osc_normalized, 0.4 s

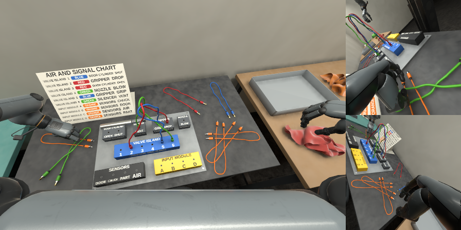R 331 -469 310, 0 0 -100, 76 65 0, 24, tips 17 26 124, 25 67 125, 6 67 125, -14 68 121. L 396 513 55, 0 0 -100, 11 99 0, 8, tips 17 -29 108, 25 -63 108, 6 -44 74, -13 -40 66. Base. Head 0 57. Camera 120 0 715, 54 0 -84, 0 -100 0

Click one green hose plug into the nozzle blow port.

[0.000, 0.000, 0.000, 0.000, 0.000, 0.000, 0.49, 0.000, 0.000, 0.000, 0.000, 0.000, 0.000, 0.000, 0.000, 0.000, 0.000, 0.000, 0.000, 0.012, -0.053, -0.207, -0.002, 0.004, 0.103, 0.83, 0.000, 0.000, 0.000, 0.000, 0.000, 0.000, 0.000, 0.000, 0.000, 0.000, 0.000, 0.000, 0.000, 0.000, 0.000, 0.000, 0.000]
